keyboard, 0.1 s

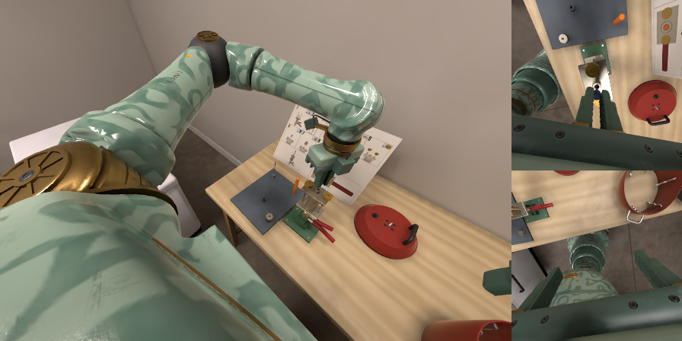R 278 192 -14, 0 100 0, 70 0 -71, 110. L 176 360 281, 1 100 0, 95 0 32, 11. Base. Camera 622, 0 75 66, 100 0 0

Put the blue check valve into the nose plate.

L> f1 x2
